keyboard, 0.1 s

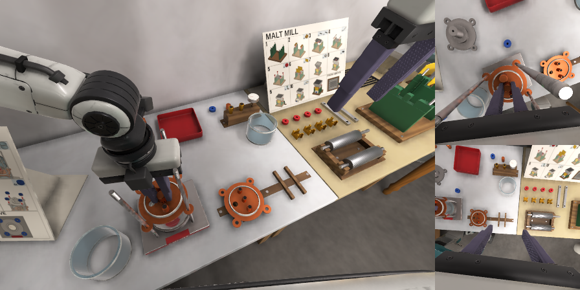R 255 204 276, -5 99 13, 94 0 33, 83. L -128 396 173, 0 100 0, 99 0 15, 20. Base. Head -4 51. Camera 522, 0 78 63, 100 0 0

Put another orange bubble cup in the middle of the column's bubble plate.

L> z15
